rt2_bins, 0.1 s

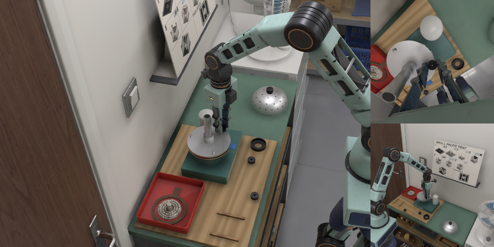R 489 -158 1006, 0 0 -100, -48 -88 0, 26. Base. Camera 257 1007 2188, 21 -68 -70, -97 -22 -8

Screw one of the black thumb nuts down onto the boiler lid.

0 128 128 128 128 128 83 255 128 128 128
